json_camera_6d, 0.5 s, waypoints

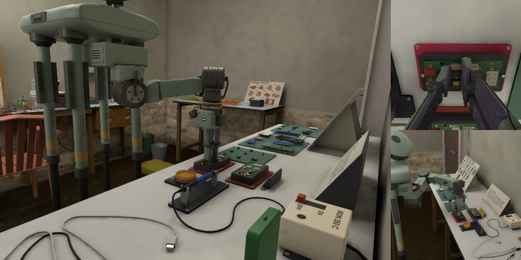R 47 79 833, -3 98 21, 59 -15 79, 16. Base. Camera 289, 3 -98 -21
{"arm": {"position": [0.047, 0.079, 0.833], "rotation": [-0.805, -0.150, 0.574, 0.592, -0.147, 0.792], "gripper": 0.016}, "base": [0.000, 0.000, 0.000]}

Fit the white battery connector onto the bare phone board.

{"arm": {"position": [0.040, 0.071, 0.840], "rotation": [-0.806, -0.151, 0.573, 0.591, -0.150, 0.792], "gripper": 0.017}, "base": [0.000, 0.000, 0.000]}
